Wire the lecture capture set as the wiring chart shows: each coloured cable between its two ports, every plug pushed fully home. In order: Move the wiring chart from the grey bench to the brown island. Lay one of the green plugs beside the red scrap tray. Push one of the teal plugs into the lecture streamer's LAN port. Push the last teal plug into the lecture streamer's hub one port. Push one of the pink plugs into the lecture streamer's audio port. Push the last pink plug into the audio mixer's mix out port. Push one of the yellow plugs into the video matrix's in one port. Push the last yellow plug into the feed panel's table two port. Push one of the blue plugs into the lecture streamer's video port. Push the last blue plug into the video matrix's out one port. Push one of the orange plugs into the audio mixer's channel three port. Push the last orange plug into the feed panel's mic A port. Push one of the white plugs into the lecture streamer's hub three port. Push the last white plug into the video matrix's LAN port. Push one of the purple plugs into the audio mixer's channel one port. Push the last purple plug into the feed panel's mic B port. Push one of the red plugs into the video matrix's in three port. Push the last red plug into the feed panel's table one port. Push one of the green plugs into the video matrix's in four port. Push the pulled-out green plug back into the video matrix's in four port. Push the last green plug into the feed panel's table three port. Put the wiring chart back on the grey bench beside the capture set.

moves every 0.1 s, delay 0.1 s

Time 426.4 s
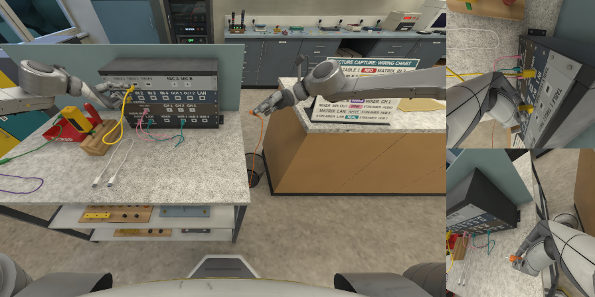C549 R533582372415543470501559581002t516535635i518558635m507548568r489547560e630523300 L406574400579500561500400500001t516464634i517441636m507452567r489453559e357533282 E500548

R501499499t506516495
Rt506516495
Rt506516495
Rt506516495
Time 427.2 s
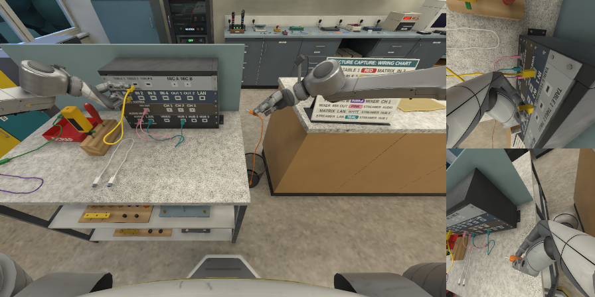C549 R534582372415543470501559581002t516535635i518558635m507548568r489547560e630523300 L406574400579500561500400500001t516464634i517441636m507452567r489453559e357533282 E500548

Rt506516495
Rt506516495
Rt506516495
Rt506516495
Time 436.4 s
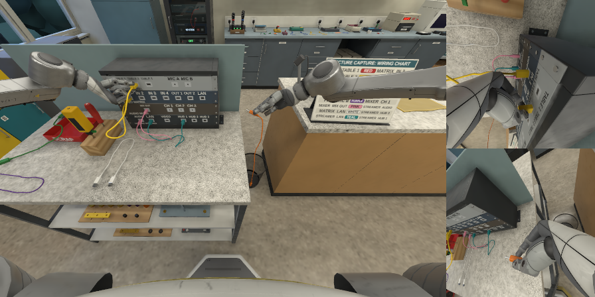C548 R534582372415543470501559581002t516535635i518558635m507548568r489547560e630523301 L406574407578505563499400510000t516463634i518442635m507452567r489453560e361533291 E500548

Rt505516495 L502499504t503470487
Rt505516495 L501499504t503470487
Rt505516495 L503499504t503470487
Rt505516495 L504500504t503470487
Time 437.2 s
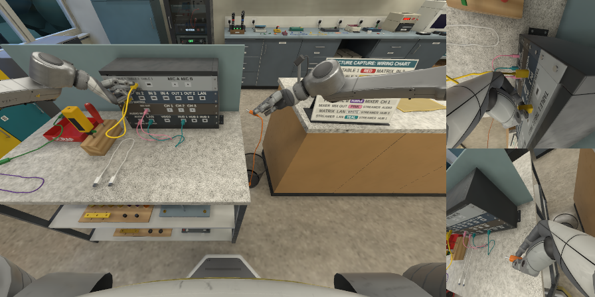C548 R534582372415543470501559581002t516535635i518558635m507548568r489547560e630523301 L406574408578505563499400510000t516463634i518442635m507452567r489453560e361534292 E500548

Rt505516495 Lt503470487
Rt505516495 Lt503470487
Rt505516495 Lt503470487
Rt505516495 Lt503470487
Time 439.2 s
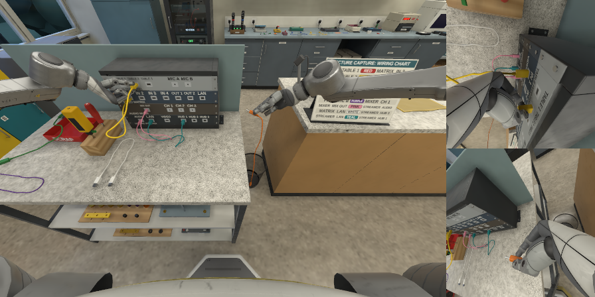C548 R534582372415543470501559581002t516535635i518558635m507548568r489547560e630523301 L406574408578505563499400510000t516463634i518442635m507452567r489453560e361534292 E500548

Rt505516495 Lt503470487
Rt505516495 Lt503470487
Rt505516495 Lt503470487
Rt505516495 Lt503470487
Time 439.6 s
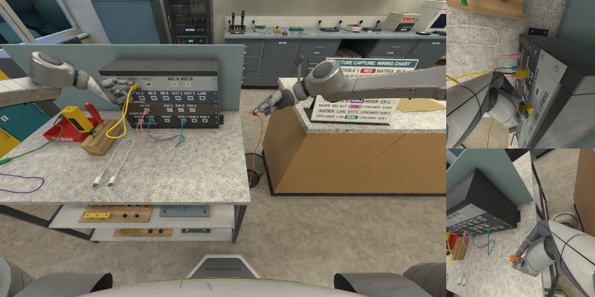C548 R534582372415543470501559581002t516535635i518558635m507548568r489547560e630523301 L406574408578505563499400510000t516463634i518442635m507452567r489453560e361534292 E500548

Rt505516495 Lt503470487
Rt505516495 Lt503470487
Rt505516495 Lt503470487
Rt505516495 Lt503470487
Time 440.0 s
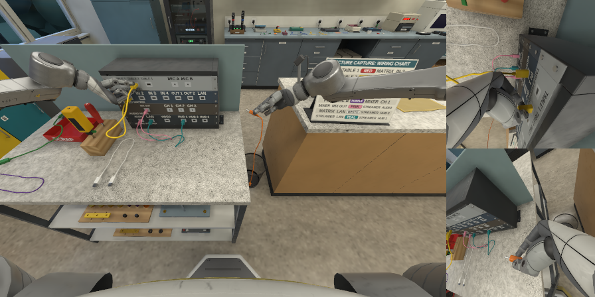C548 R534582372415543470501559581002t516535635i518558635m507548568r489547560e630523301 L406574408578505563499400510000t516463634i518442635m507452567r489453560e361534292 E500548

Rt505516495 Lt503470487
Rt505516495 Lt503470487
Rt505516495 Lt502470487
Rt505516495 Lt502470487
Rt505516495 Lt502470487
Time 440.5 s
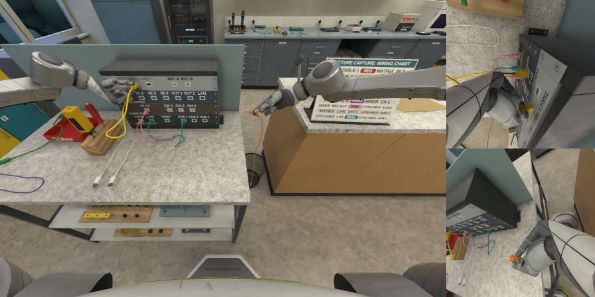C548 R534582372415543470501559581002t516535635i518558635m507548568r489547560e630523301 L406574408578505563499400510000t516463634i518442635m507452567r489453560e361534292 E500548

Rt505516495 Lt502470487
Rt505516495 Lt502470487
Rt505516495 Lt502470487
Rt505516495 Lt502470487
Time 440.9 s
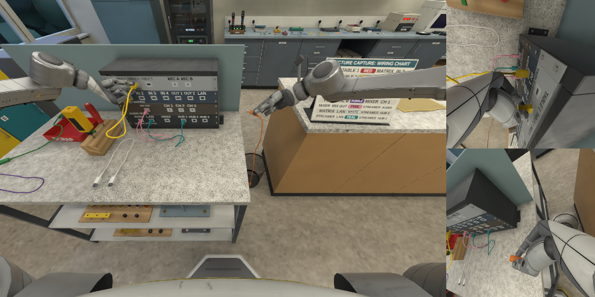C548 R534582372415543470501559581002t516535635i518558635m507548568r489547560e630523301 L406574408578505563499400510000t516463634i518442635m507452567r489453560e361534292 E500548

Rt505516495i502485494 Lt502470487
Rt505516495 Lt502470487
Rt505516495 Lt502470487
Rt505516495i503485494 Lt502470487
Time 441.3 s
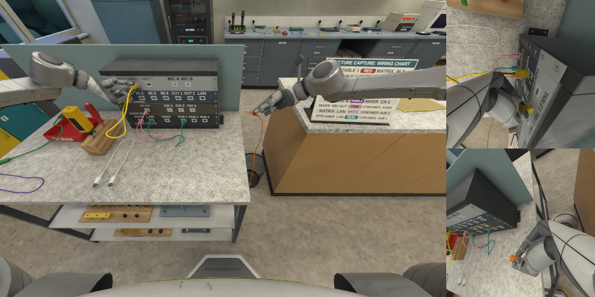C548 R534582372415543470501559581002t516535635i518558635m507548568r489547560e630523301 L406574408578505563499400510000t516463634i518442635m507452567r489453560e361534292 E500548

Rt505516495 Lt502470487
Rt505516495 Lt502470487
Rt505516495i502484494 Lt502470487
Rt505516496 Lt502470487
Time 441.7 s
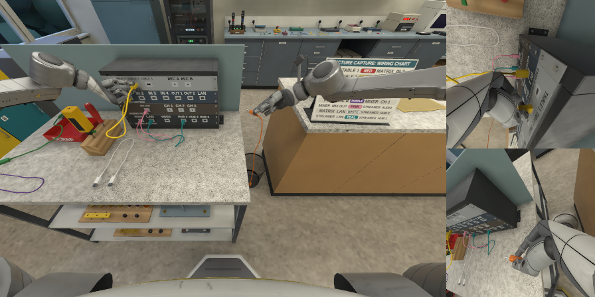C548 R534582372415543470501559581001t516535634i519558636m507548568r489547560e630523301 L406574408578505563499400510000t516463634i518442635m507452567r489453560e361534292 E500548

Rt505515496 Lt502470487
Rt505516495 Lt502470487
Rt505516495 Lt502470487
Rt505516495 Lt502470487
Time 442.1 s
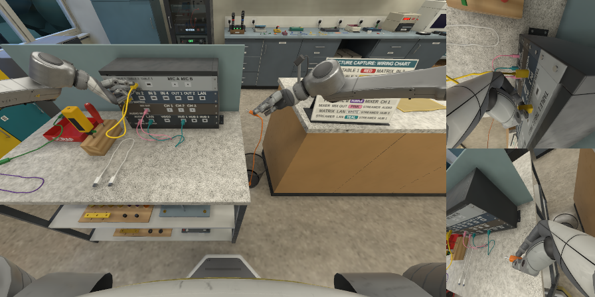C548 R534582372415543470501559581001t516535635i518558636m507548568r489547560e630523301 L406574408578505563499400510000t516463634i518442635m507452567r489453560e361534292 E500548

Rt505516495 Lt502470487
Rt505516495 Lt502470487
Rt505516495 Lt502470487
Rt505516495 Lt502470487
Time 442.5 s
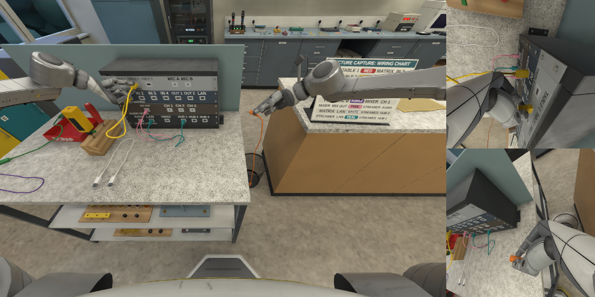C548 R534582372415543470501559581001t516535635i518558636m507548568r489547560e630523301 L406574408578505563499400510000t516463634i518442635m507452567r489453560e361534292 E500548

Rt505515495 Lt502470487
Rt505515495 Lt502470487
Rt505515495 Lt502470487
Rt505516495 Lt502470487
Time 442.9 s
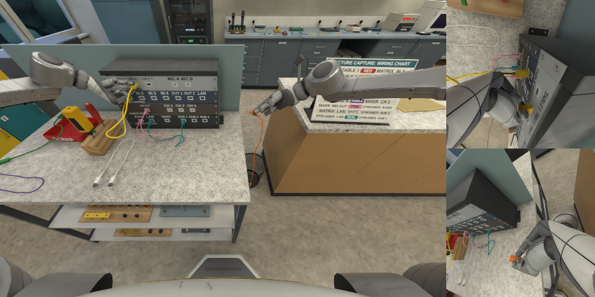C548 R534582372415543470501559581002t516535634i518558636m507548568r489547560e630523301 L406574408578505563499400510000t516463634i518442635m507452567r489453560e361534292 E500548

Rt505516495 Lt502470487
Rt505516495 Lt502470487
Rt505516495 Lt502470487
Rt505515495 Lt502470487
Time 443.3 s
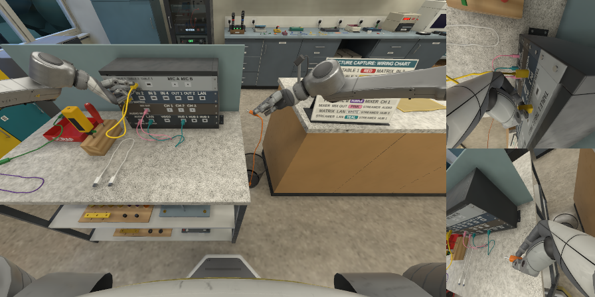C548 R534582372415543470501559581001t516535634i518558636m507548568r489547560e630523301 L406574408578505563499400510000t516463634i518442635m507452567r489453560e361534292 E500548

Rt505515495 Lt502470487
Rt505515495 Lt502470487
Rt505515496 Lt502470487
Rt505516496 Lt502470487
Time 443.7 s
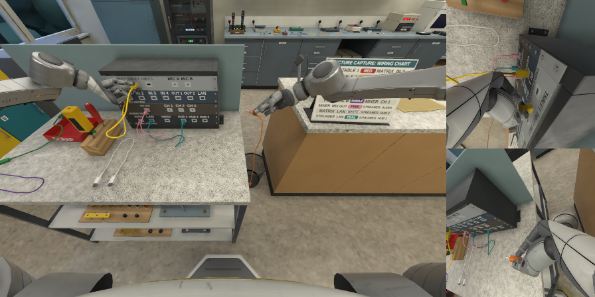C548 R534582372415543470501559581002t516535634i518558636m507548568r489547560e630523301 L406574408578505563499400510000t516463634i518442635m507452567r489453560e361534292 E500548

Rt505515496 Lt502470487
Rt505516495 Lt502470487
Rt505516495 Lt502470487
Rt505516495 Lt502470487
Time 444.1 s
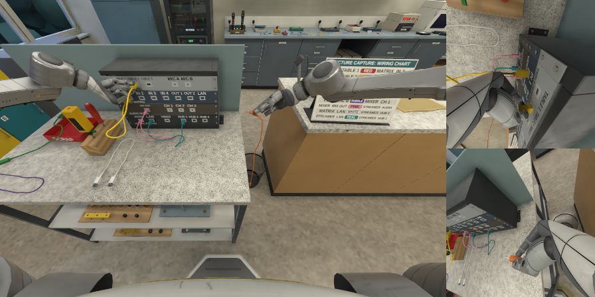C548 R534582372415543470501559581002t516535635i518558636m507548568r489547560e630523301 L406574408578505563499400510000t516463634i518442635m507452567r489453560e361534292 E500548

Rt505515495 Lt502470487
Rt504515495 Lt502470487
Rt504515495 Lt502470487
R504492500501500500500t504516496 L502499503t501484495i503516494
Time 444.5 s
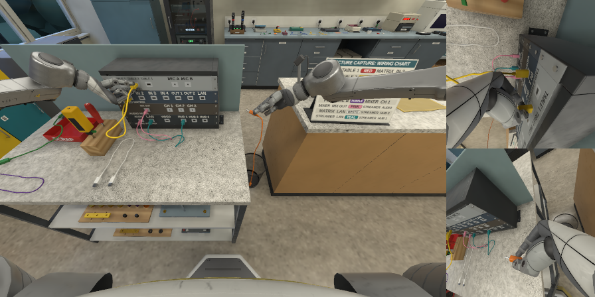C548 R534582372415543470501559581002t516535634i518558636m507548568r489547560e630523301 L406574408578505563499400510000t516463634i518442635m507452567r489453560e361534292 E500548

R509477500504501499500t504516496e503485490 L501499501t500499500i500501500
R513460499507502498500t504516496e505476483 L501499500t500501500i500499500
R516447498509502498500t504516495e507474478
R516440497510502498500t504517494i503482492e507475476 L495497492500501501500t500500499i500500499
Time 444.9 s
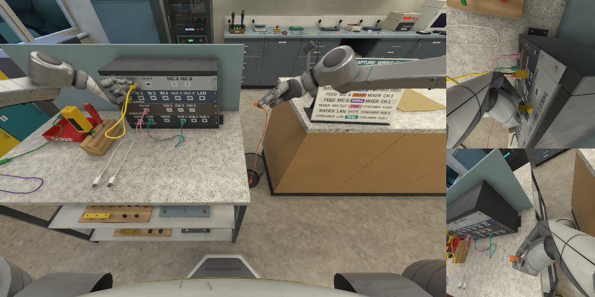C549 R538568372415547476504552585002t516535635i518558636m507548568r489547560e633515293 L406574407578505563499400510004t516465634i518440636m507452567r489453560e361533290 E500548

R514435496510502498500t504517494e504474477 L483493479500502503500t500500499i500499500
R509433494510502497500t505520493i504479491e501474479 L475486468501506510500t499504500i499495500m500500501
R504432493510502497500t504518495i503483493e498475482 L474477463503512519500t499506500i499491499m500500502r500502505
R501433492510502497500t504518495e496476484 L480471462505517526500t499504501i499492500m500501508
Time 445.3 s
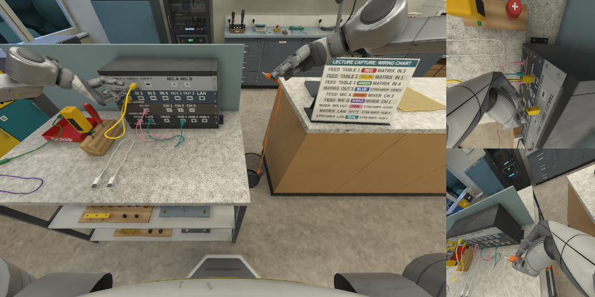C549 R542544371416552485508540591001t516535634i518557636m507548568r489547560e634506285 L399571398580512558509401508007t516467634i517437635m507452568r489453560e358530284 E500548

R501434490510503497500t504516496i503485494e495477484 L487468463506519529500t500501500m500501505r500501506
R500435486510503496500t504516495e495477483 L493464464508519530500m500501508r500501506
R499435482510503496500t504516495e495478482 L497462464510519529500t500499500m500500506r500501505
R504440475509506496500t505519494i503481492e498479475 L500460464511519528500r500501504
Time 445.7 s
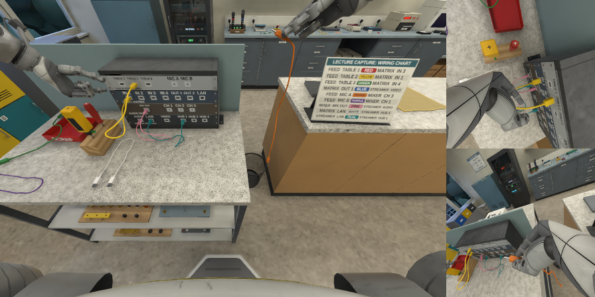C549 R542517367419558496514526595002t516535635i519558636m507548568r489547560e633496276 L393559383582540541547413490012t515470634i516429635m507453576r489456569e356520273 E500548

R515450466508511494500t504516495i501484493 L503460464513519527500
R531464462506516493500t505519494i504481492 L505460464514519526500m500500501
R547479464505520492500t505522492i504478490 L507460464516520525500
R556490469504521491500t505525490i505475488 L508460466517520523500
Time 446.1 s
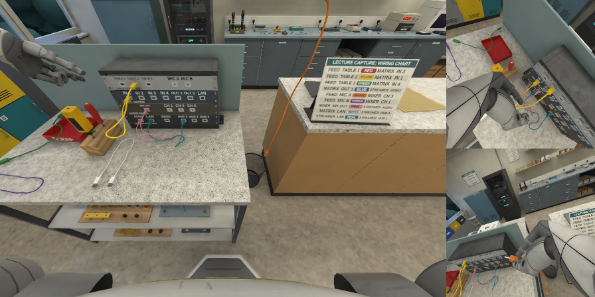C548 R550499355425564517533514593001t516535635i518557636m507548568r489547560e635490262 L393544368572562531569440459012t515469634i516430635m507453580r489456571e354515260 E500548

R559495473502521490500t506528489i506472486 L508461467518520522500
R554497477501520491500t506531487i506469483e514519481 L507461466519519521500
R546498480501518492500t506532486i507468482e511518488 L507462465521519520500
R538499483500515493500t506532486e507513493 L506464466518517516500
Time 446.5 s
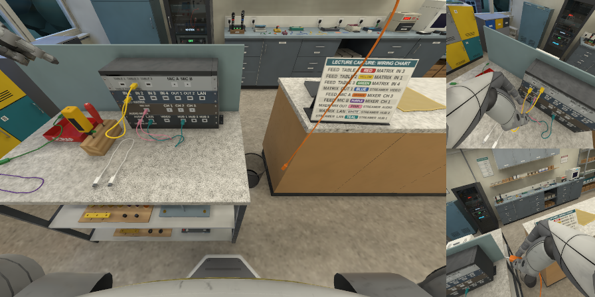C548 R573497345441570540560505580001t516536634i518557635m507548568r489547560e642498249 L395529354558575532567478429012t515469634i516430635m507453580r489456571e352515246 E500548

R530499486499512494500t506532486 L505467469513512510500
R521500491499508495500 L504475477508507505500
R510501496499504497500 L503488489
L502496497
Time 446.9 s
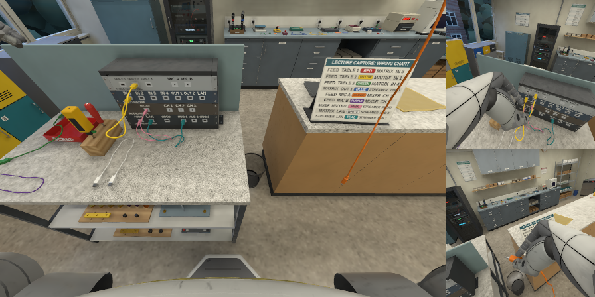C548 R585496341453574548571500570001t516536634i518557635m507548568r489547560e645503246 L397517344553577537556501417012t515469634i516430635m507453580r489456571e351519234 E500548

Rt505525491i505475488m500501499
Rt504516495i503483493
Rt504515496i503484494
Rt504515496
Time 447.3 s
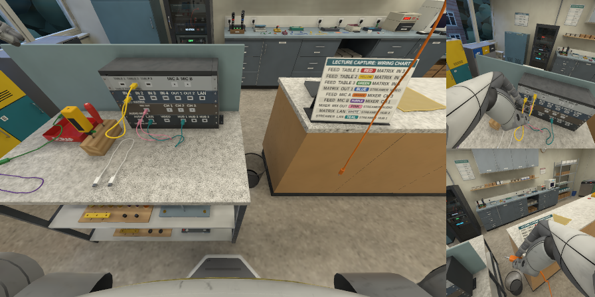C548 R585497341453574548572500570002t516535634i518558636m507549567r489547560e645502245 L397517344553576536556500417012t515469634i516430635m507453580r489456571e351519233 E500548

R500499497t504515495 L500499497
L499499498
R500500498
Rt504516495i502484493 L500499498
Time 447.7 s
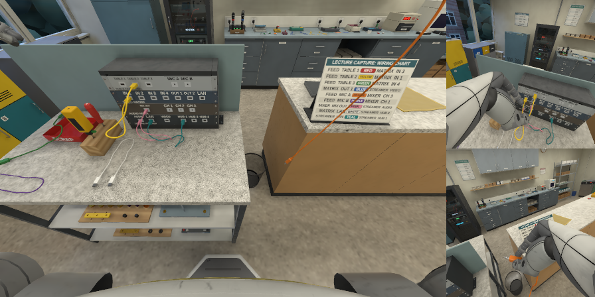C548 R585497341453574548572500570002t516535634i519557636m507549567r489547560e645502246 L397517343553576536556500417012t515469634i516430635m507453580r489456571e351519233 E500548

R500499498
Rt505516495
Rt505516495
Rt505516496
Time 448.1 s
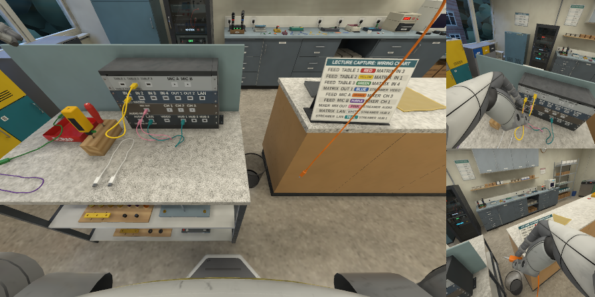C548 R585497340453574548572500570002t516535634i519557636m507549567r489547560e645503246 L397517343553576536556500417012t515469634i516430635m507453580r489456571e351519233 E500548

Rt505516496
Rt505516495
Rt505516495i502485494
Rt505516495
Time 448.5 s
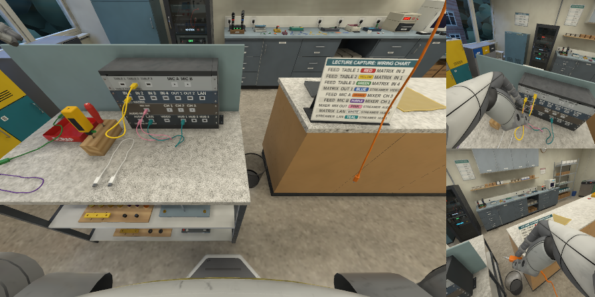C548 R585497340453574548572500570002t516535635i519557636m507549567r489547560e645502246 L397517343553576536556500417012t515469634i516430635m507453580r489456571e351519233 E500548

Rt505516495
Rt505516495
Rt505516495
Rt505516495
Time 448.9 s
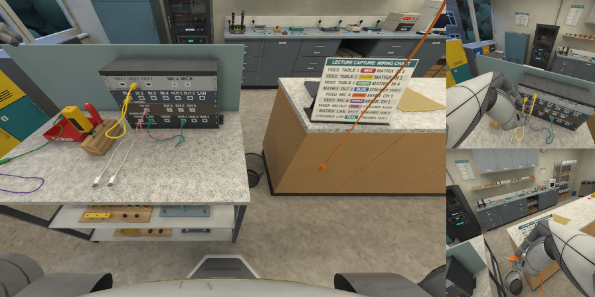C548 R585497340453574548572500570002t516535635i519557636m507549567r489547560e645502246 L397517343553576536556500417012t515469634i516430635m507453580r489456571e351519233 E500548

Rt505516495
Rt505516495
Rt505516495
Rt505516495
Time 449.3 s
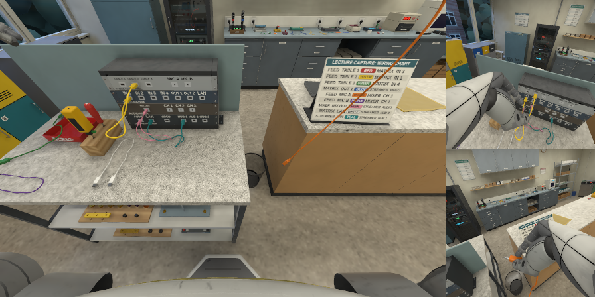C548 R585497340453574548572500570002t516535634i519557636m507549567r489547560e645502246 L397517343553576536556500417012t515469634i516430635m507453580r489456571e351519233 E500548

Rt506516495
Rt506516495
Rt506516495
Rt506516495i502484493
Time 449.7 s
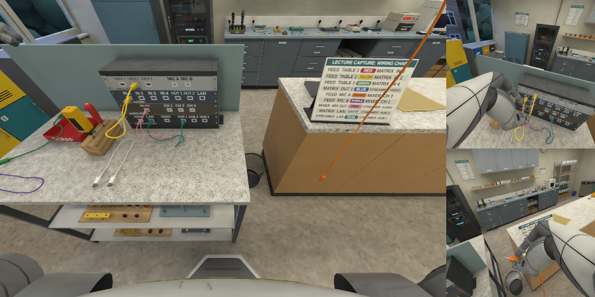C548 R585497340453574548572500570002t516535634i519557636m507549567r489547560e645502246 L397517343553576536556500417012t515469634i516430635m507453580r489456571e351519233 E500548

Rt506516495
Rt506516495
Rt506516495
Rt506516495
